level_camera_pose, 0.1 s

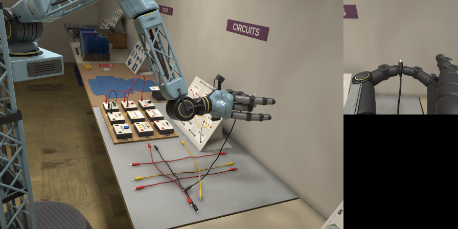R 312 331 973, 92 -5 39, 40 4 -92, 4, tips 0 -14 158, 30 98 175, 0 13 160, -30 94 177. Base. Camera 712, 3 39 92, 100 -8 0
R578583493592495539540504408004t500500500i500500500m500500500r500500500 B500500500

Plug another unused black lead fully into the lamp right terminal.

R574569492589487544545504411000t500516489m500477485
